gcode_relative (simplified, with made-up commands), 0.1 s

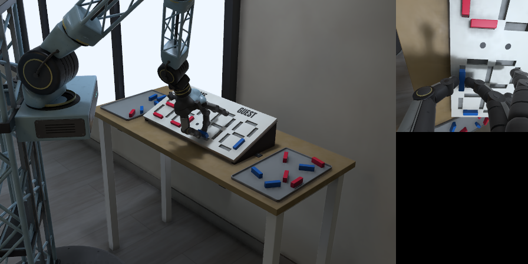R 539 183 72, 37 18 -91, 74 54 40, 10, tips 0 -18 176, 30 110 168, 0 15 178, -30 111 168. Base. Camera 330 -1405 822, 11 90 -43, 99 -12 1

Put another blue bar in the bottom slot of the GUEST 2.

G91 G1 X0.2 Y0.4 Z-0.2 A0.0 B0.0 C0.0 S0.0
